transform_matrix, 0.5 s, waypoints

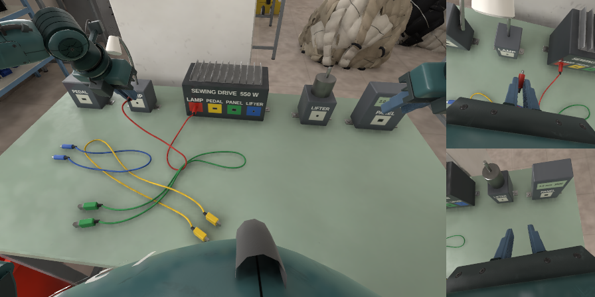R 498 -296 1009, 50 7 -86, 15 -99 0, 30. L 547 306 957, 50 -4 -87, -5 -100 2, 11. Base. Head 7 48. Camera 107 9 1275, 66 8 -74, 12 -99 0
right matrix: 0.852 0.146 0.503 0.498 0.128 -0.989 0.070 -0.296 0.508 0.004 -0.861 1.009; gripper: 0.030
left matrix: 0.867 -0.052 0.496 0.547 -0.037 -0.999 -0.041 0.306 0.498 0.017 -0.867 0.957; gripper: 0.011
base: 0.000 0.000 0.000
head: 0.122 0.839

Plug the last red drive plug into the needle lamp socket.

right matrix: 0.852 0.146 0.503 0.498 0.128 -0.989 0.070 -0.295 0.508 0.005 -0.862 1.009
left matrix: 0.868 0.007 0.497 0.569 0.011 -1.000 -0.004 0.351 0.497 0.009 -0.868 0.960; gripper: 0.000
